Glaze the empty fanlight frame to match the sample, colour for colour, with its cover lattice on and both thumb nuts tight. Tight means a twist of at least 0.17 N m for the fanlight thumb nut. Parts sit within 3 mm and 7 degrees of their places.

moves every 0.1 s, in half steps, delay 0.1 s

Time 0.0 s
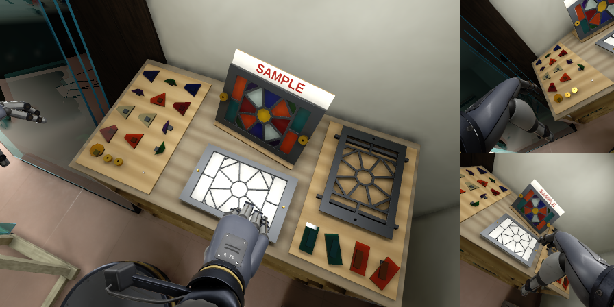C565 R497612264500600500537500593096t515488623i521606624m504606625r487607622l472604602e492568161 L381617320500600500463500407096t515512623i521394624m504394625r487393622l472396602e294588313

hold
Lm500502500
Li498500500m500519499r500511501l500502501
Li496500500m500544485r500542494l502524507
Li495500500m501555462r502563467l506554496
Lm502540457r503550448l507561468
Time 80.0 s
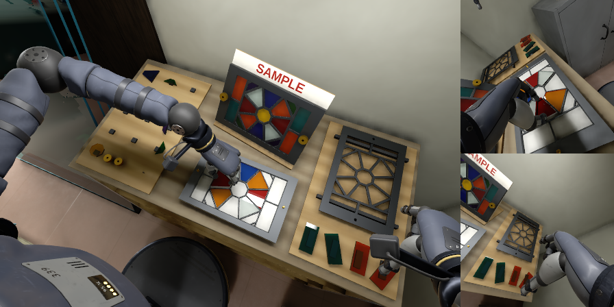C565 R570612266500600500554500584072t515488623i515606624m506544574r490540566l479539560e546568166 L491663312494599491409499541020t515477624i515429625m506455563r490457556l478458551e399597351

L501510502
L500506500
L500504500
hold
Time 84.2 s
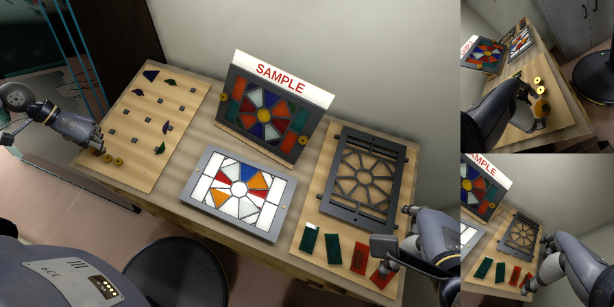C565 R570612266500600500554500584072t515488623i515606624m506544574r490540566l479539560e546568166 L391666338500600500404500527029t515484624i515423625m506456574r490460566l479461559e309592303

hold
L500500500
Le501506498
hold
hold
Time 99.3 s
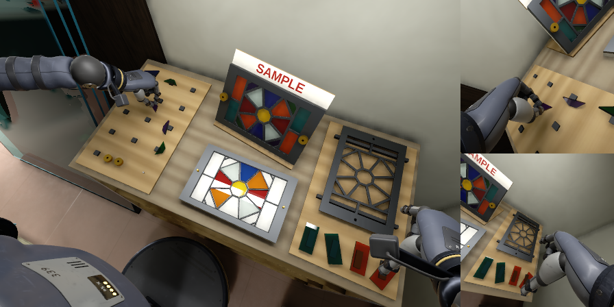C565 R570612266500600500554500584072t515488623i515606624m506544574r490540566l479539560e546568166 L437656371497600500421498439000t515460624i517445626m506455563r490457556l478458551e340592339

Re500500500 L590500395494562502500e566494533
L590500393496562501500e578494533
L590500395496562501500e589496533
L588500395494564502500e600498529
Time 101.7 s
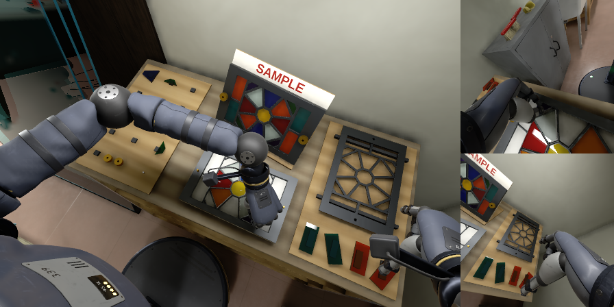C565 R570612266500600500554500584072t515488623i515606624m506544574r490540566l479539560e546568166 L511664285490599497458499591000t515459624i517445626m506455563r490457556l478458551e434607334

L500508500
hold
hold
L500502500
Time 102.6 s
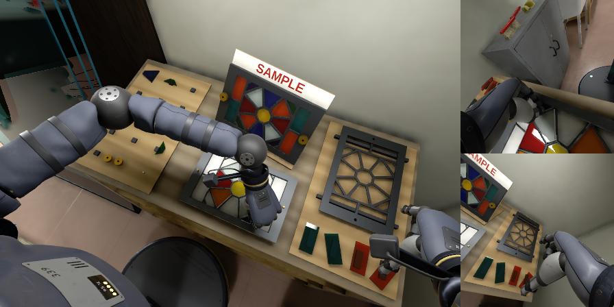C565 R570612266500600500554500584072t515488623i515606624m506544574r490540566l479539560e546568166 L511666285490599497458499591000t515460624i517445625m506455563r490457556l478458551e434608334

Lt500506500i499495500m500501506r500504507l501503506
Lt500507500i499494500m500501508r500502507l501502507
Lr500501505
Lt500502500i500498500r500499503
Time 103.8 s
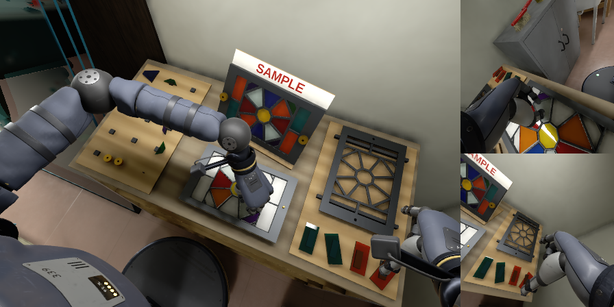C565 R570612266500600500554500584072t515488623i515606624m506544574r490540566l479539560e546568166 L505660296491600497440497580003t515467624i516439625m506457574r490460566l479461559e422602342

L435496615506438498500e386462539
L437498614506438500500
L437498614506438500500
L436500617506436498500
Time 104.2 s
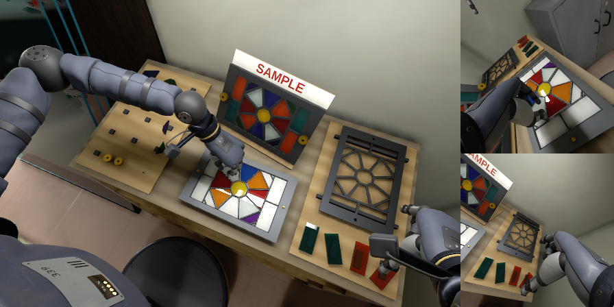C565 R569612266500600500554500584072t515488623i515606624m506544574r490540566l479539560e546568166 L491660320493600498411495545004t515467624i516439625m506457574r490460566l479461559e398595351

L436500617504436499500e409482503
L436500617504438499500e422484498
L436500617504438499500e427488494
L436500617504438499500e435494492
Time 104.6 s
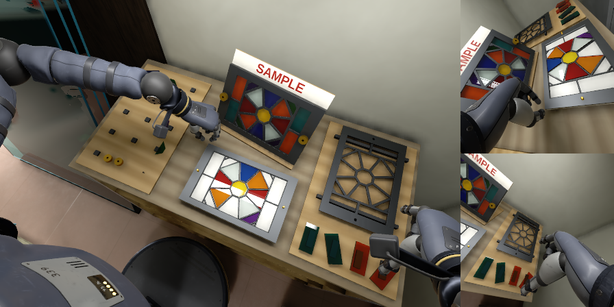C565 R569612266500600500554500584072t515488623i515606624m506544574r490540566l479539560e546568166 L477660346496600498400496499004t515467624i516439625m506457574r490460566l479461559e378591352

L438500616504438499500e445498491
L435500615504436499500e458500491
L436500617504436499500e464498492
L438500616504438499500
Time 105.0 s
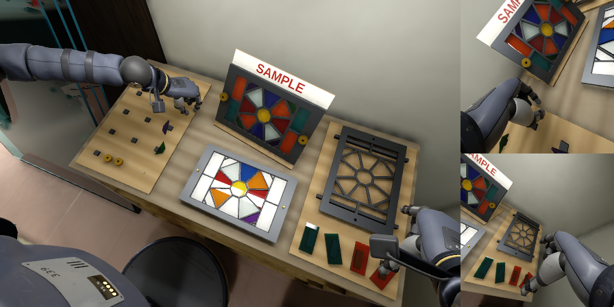C565 R570612266500600500554500584072t515488623i515606624m506544574r490540566l479539560e546568166 L463660371498600498412497453004t515467624i516439625m506457574r490460566l479461559e365591350

L441502611502440499500
L443504604502442499500
L451506589502450499500
L461506574502460499500
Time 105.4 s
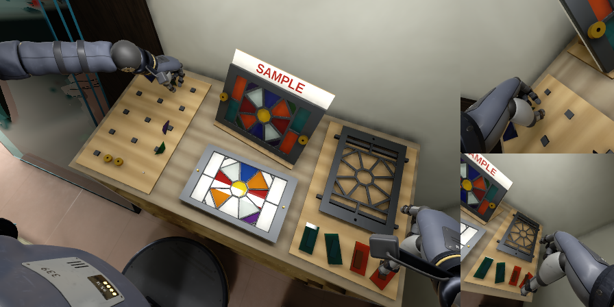C565 R570612266500600500554500584072t515488623i515606624m506544574r490540566l479539560e546568166 L450660395499600499441499419004t515467624i516439625m506457574r490460566l479461559e362592349

L476514547502474499500e512500505
L488520524502486499500e509500502
L496514509e502506499
hold
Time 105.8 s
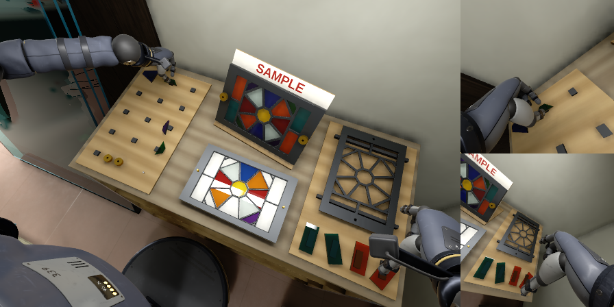C565 R570612266500600500554500584072t515488623i515606624m506544574r490540566l479539560e546568166 L444663406500600500460500408004t515467624i516439625m506457574r490460566l479461559e363593349

hold
hold
L500506500501498502500t500503500i499497500
L501512502501496502500
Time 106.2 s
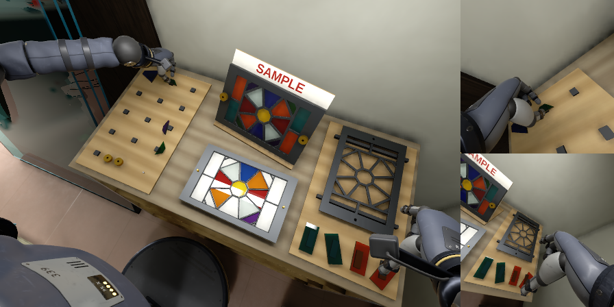C565 R570612266500600500554500584072t515488623i515606624m506544574r490540566l479539560e546568166 L443664406500600500460500408004t515467624i516439625m506457574r490460566l479461559e363593349

L500514500500496500500
L500512500
hold
L500502500
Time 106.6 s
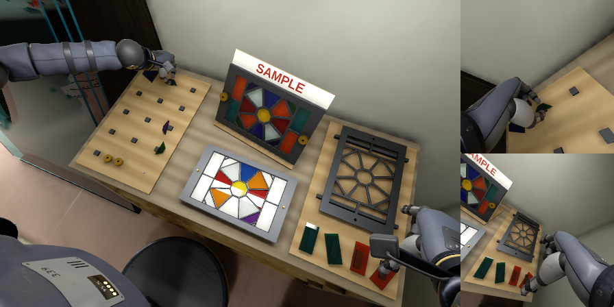C565 R570612266500600500554500584072t515488623i515606624m506544574r490540566l479539560e546568166 L443666406500600500462500407008t515470624i515437625m506457575r490460566l479461559e364595349

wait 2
Lt500496501i500503501
hold
Lt500496500i501505500
Lt500494500i501507500
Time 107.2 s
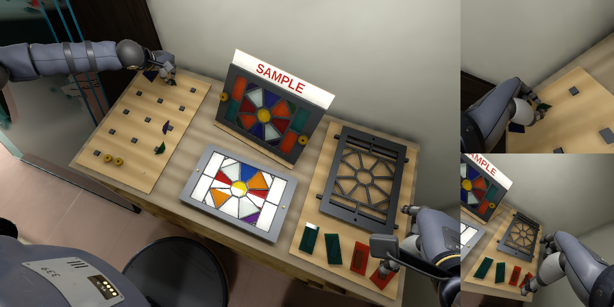C565 R570612266500600500554500584072t515488623i515606624m506544574r490540566l479539560e546568166 L443666406500600500462500407003t515467625i515439626m506457575r490460566l479461559e364595349

Li501507500
Lt500495500i500501500
Lt500494500i500499499
Lt500497499i501506499
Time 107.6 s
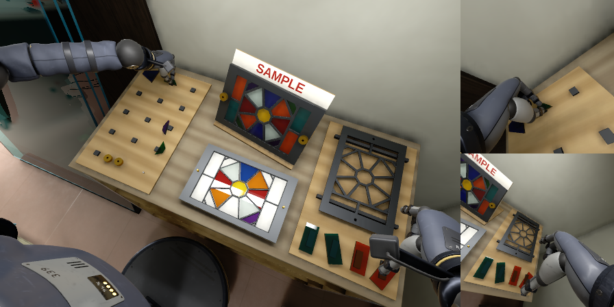C565 R570612266500600500554500584072t515488623i515606624m506544574r490540566l479539560e546568166 L443666407500600500462500407000t515461625i516444626m506457575r490460566l479461559e364595349

Lt500494497i501511497m500500498r500500498l500499499
Lt501491496i502515496m500500497r500500497l501500497
Lm500500497r500500497l501500497
Lm500500497r500500497l501499497
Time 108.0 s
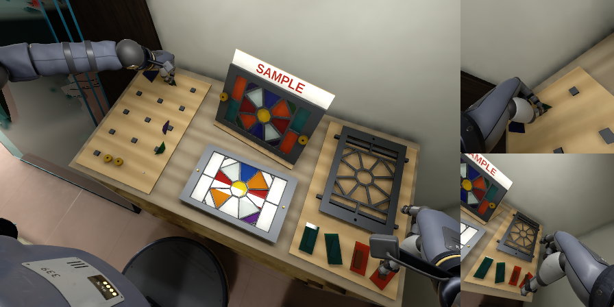C565 R570612266500600500554500584072t515488623i515606624m506544574r490540566l479539560e546568166 L443666407500600500462500407000t515461624i516447626m506457572r490460564l479461557e364595349

Li502511496m500500497r500500497l501500497
Lm500500497r500500497l500500498
Lm500500497r500500497l500500498
L500500500
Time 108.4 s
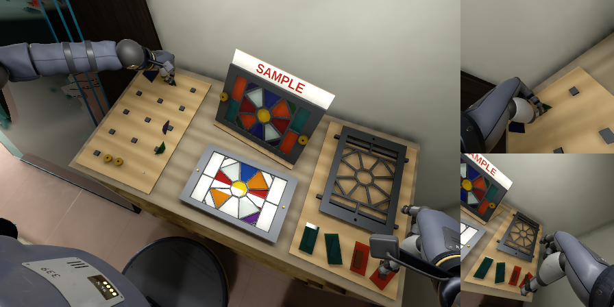C565 R570612266500600500554500584072t515488623i515606624m506544574r490540566l479539560e546568166 L443666406500600500462500407000t515461624i517447626m506457569r490460560l479461554e364595349

L500498500m500500497r500499497l500499498
hold
L500496500m500500497
L500494500
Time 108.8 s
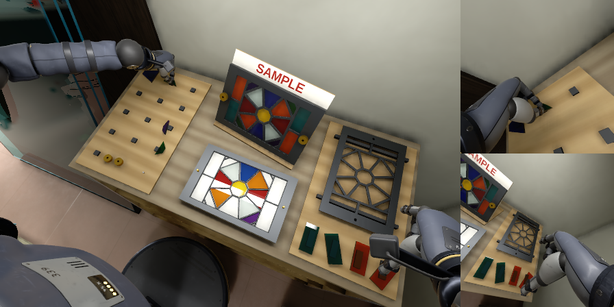C565 R570612266500600500554500584072t515488623i515606624m506544574r490540566l479539560e546568166 L443666406500600500462500407000t515461624i517448626m506457565r490459557l479460552e364595349

L500490500m500499498r500499499l500499499
L500486500
L500480500
L500474500m500499499r499499499
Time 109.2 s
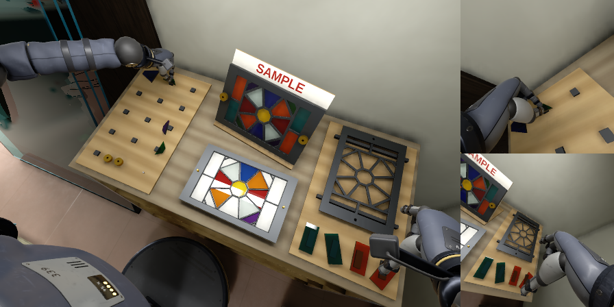C565 R570612266500600500554500584072t515488623i515606624m506544574r490540566l479539560e546568166 L443664406500600500462500407000t515461624i517448626m506456563r490458556l478459551e364594349

L500478500
L500488500
hold
hold
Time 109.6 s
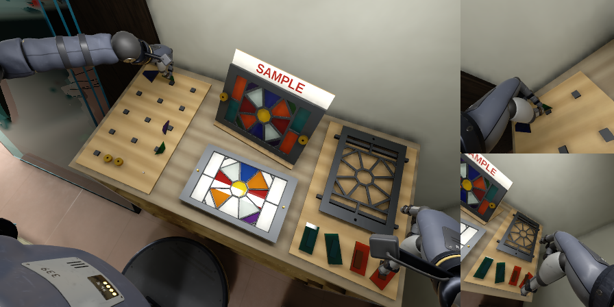C565 R570612266500600500554500584072t515488623i515606624m506544574r490540566l479539560e546568166 L443660406500600500462500407000t515461624i517448626m506455562r490458556l478459551e363593349

hold
L506490486500502500500
L514482469500506500500
L531482441500510500500e498486499
L546488414498514501500e504488501
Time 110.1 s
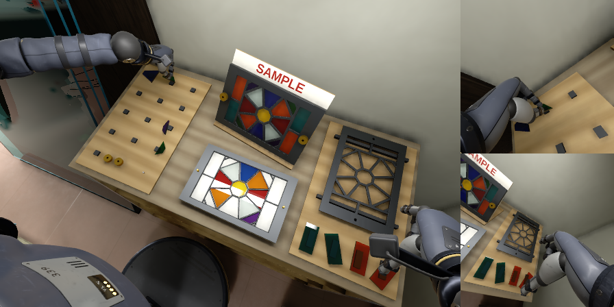C565 R570612266500600500554500584072t515488623i515606624m506544574r490540566l479539560e546568166 L445658403500600500461500408000t515461624i517448626m506455562r490458556l478459551e363592349

L559494395498518499500e516490504
L566498389498520499500
L569498388498522501500
L572500389498522501500
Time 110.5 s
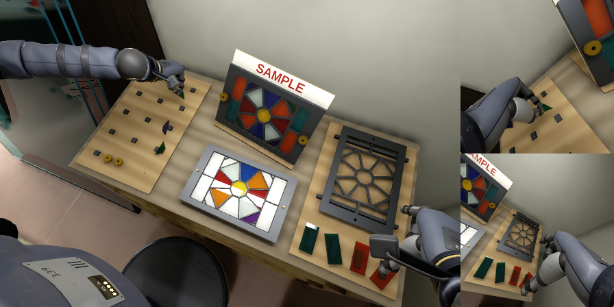C565 R570612266500600500554500584072t515488623i515606624m506544574r490540566l479539560e546568166 L457656383501600499449500414000t515461624i517448626m506455562r490458556l478459551e366590350

L577498392498522499500e561500509
L579500394498522499500e573498508
L582500397496522499500e581502506
L585500398496524499500e587502500
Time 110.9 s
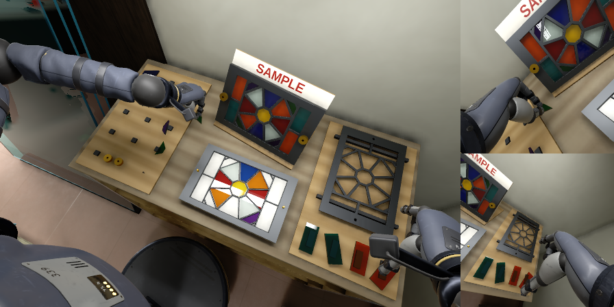C565 R570612266500600500554500584072t515488623i515606624m506544574r490540566l479539560e546568166 L474656359501600498436499423000t515461624i517448626m506455562r490458556l478459551e378590352

L589500403498524499500e593506496
L592500407499524498500e598508486
L597500409497524497500e601504481
L598502413497524497500
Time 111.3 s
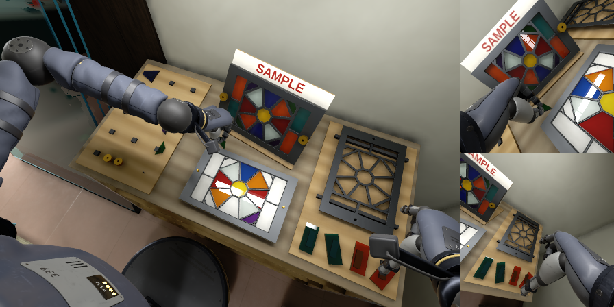C565 R570612266500600500554500584072t515488623i515606624m506544574r490540566l479539560e546568166 L493656338501600496423498436000t515461624i517448626m506455562r490458556l478459551e398591351

L598502421499524496500
L596506428499522498500
L585510442498518499500e579514463
L566514456499516496500e559510468
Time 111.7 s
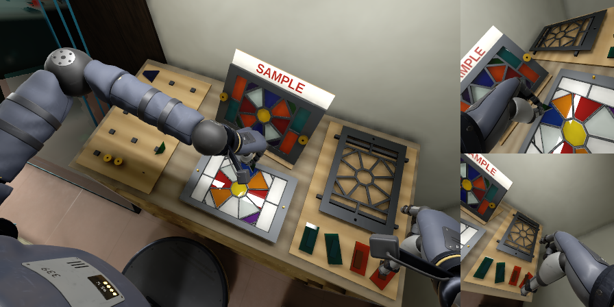C565 R570612266500600500554500584072t515488623i515606624m506544574r490540566l479539560e546568166 L514657321501600495413498450000t515461624i517448626m506455562r490458556l478459551e420594344

L539524476499510496500
L512530492
L501520502
hold
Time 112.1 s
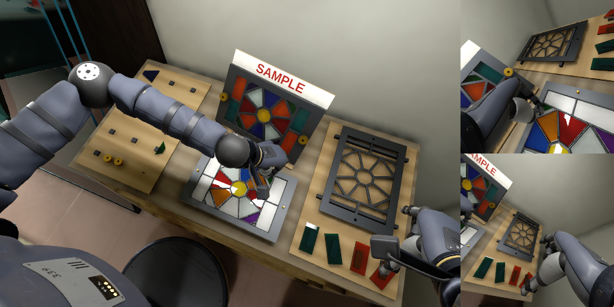C565 R570612266500600500554500584072t515488623i515606624m506544574r490540566l479539560e546568166 L524662314501600494410499457000t515461624i517448626m506455562r490458556l478459551e428597340

L500502500
hold
hold
hold
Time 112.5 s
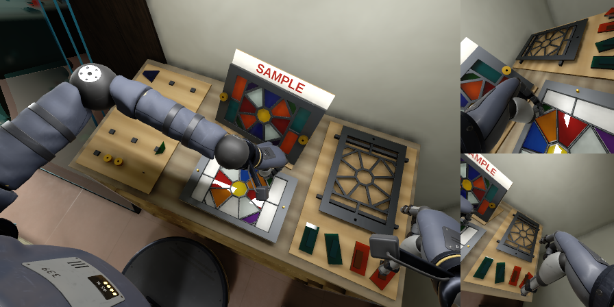C565 R570612266500600500554500584072t515488623i515606624m506544574r490540566l479539560e546568166 L524663314502600494410499457000t515461624i517448626m506455562r490458556l478459551e428598340

L499498502
hold
hold
hold
L500504500
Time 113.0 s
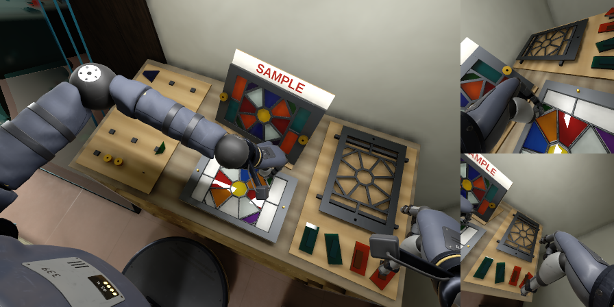C565 R570612266500600500554500584072t515488623i515606624m506544574r490540566l479539560e546568166 L524663314502600494410499457000t515461624i517448626m506455562r490458556l478459551e428598340

L500510500
L500512500
L500510500
L500506500
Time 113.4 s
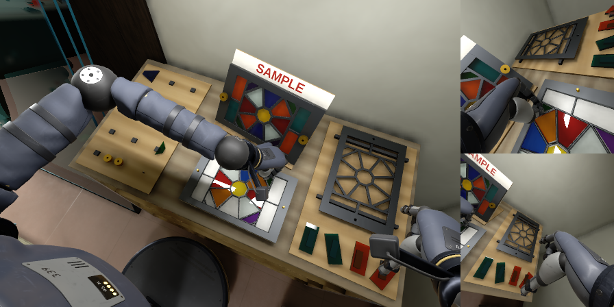C565 R570612266500600500554500584072t515488623i515606624m506544574r490540566l479539560e546568166 L524665314502600493410499457000t515461624i517448626m506455562r490458556l478459551e428599339

L500504500
L500502500
hold
hold
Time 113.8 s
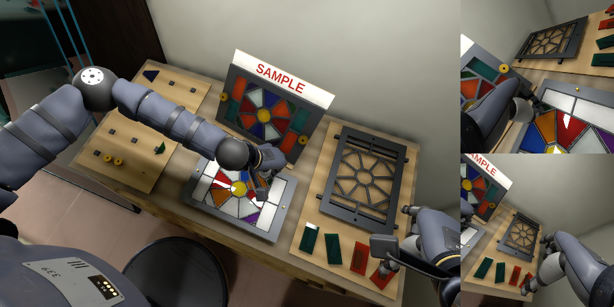C565 R570612266500600500554500584072t515488623i515606624m506544574r490540566l479539560e546568166 L524666314502600493410499457000t515461624i517448626m506455562r490458556l478459551e428600339

Lt501491497i501509497m500500501r500499501
Lt501497498i500502498m500501505r500501504l500500503
Lt500503499i499495499m500502508r500502508l501502507
Lt500505500i499492500m500500506r500501506l500501505
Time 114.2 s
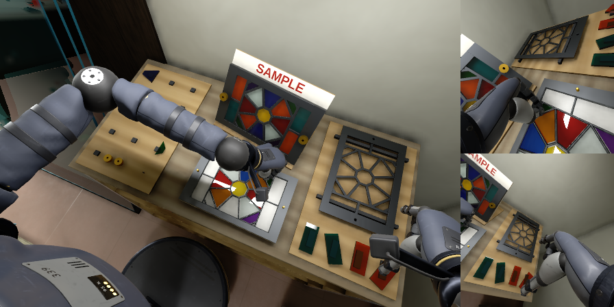C565 R570612266500600500554500584072t515488623i515606624m506544574r490540566l479539560e546568166 L524666314502600494410499457000t515462624i516447625m506456565r490458559l478459553e428600339

Lt500505500i499492500m500500503r500500503
Lt500503501m500500502r500500502l500500502
L500498500i500498500m500500502r500501503
L500494500m500500502r500500502
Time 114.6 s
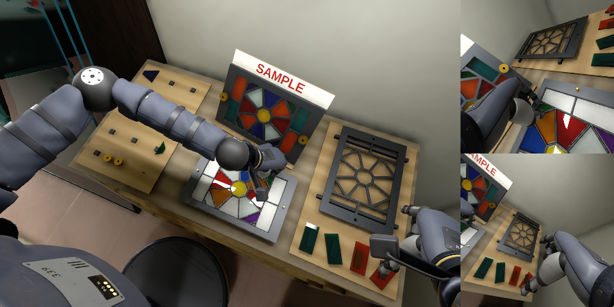C565 R570612266500600500554500584072t515488623i515606624m506544574r490540566l479539560e546568166 L524666314502600494410499457004t515467624i516440625m506456571r490459564l478460558e428600339

L492486502502502501500m500500502r500500501l501500501
L481474506503506503500
L458472512504514507500m500500502l500501501
L423480522506526513500l500501501e443462533
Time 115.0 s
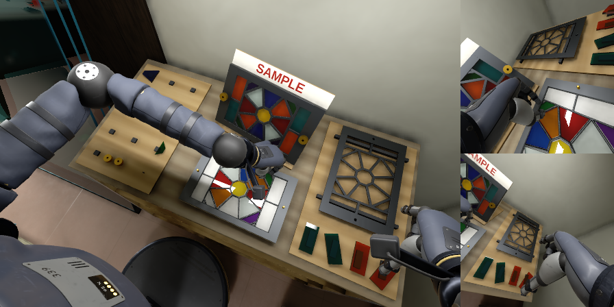C565 R570612266500600500554500584072t515488623i515606624m506544574r490540566l479539560e546568166 L521662315500600495408498460004t515467625i516439625m506456573r490460566l479460559e427597340

L394490531508534519500e421458537
L379494535507540523500
L373498537505542526500
L373502537504542528500
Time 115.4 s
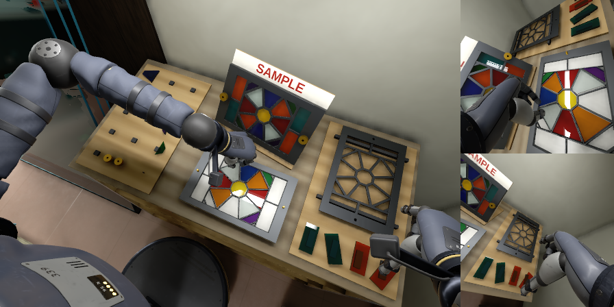C565 R570612266500600500554500584072t515488623i515606624m506544574r490540566l479539560e546568166 L498660322486599503402487484004t515467625i516439625m506456574r490460566l478461560e412590348

L373500537502542529500e411474516
L371500537500542529500e412478511
L373502537498542530500e414482506
L379504535498540530500
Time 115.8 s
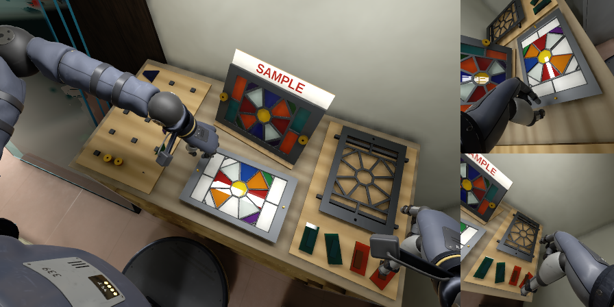C565 R570612266500600500554500584072t515488623i515606624m506544574r490540566l479539560e546568166 L470659330469594511406467514004t515467625i516439625m506456574r490460566l478461560e391585351

L391508532496534528500
L408510529495528524500
L435520519497520518500
L465528510499510511500
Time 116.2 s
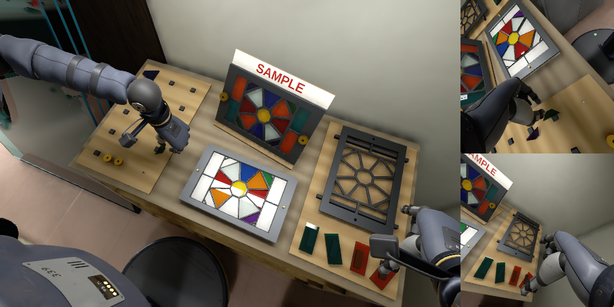C565 R570612266500600500554500584072t515488623i515606624m506544574r490540566l479539560e546568166 L448661337456588518420452536004t515467625i516439625m506456574r490460566l478461560e377584351

L487526504
L496514501
hold
hold
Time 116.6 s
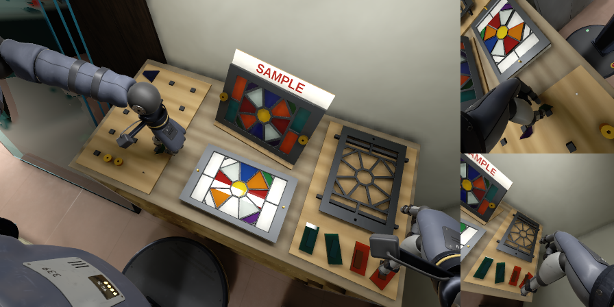C565 R570612266500600500554500584072t515488623i515606624m506544574r490540566l479539560e546568166 L445665338454587519422450538004t515467625i516439625m506456574r490460566l478461560e375586351

hold
hold
hold
L502500499
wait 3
L496506501t500503500i499498500
L492512502502502499500
